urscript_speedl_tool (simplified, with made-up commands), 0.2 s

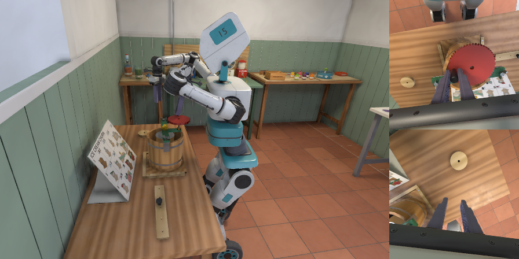R -230 516 1570, 0 100 0, 45 0 89, 34. L -79 503 1314, -21 98 -4, 16 -1 -99, 20. Base. Camera 823, 2 42 91, 100 -4 0

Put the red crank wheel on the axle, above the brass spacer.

right: speedl(in_tool([0.000, 0.000, 0.000, 0.00, 0.00, 0.00]), a=5)
right: rq_move(188)
left: speedl(in_tool([0.008, -0.006, 0.009, 0.01, -0.02, 0.03]), a=5)
left: rq_move(255)
set_base([0.000, 0.000, 0.00])
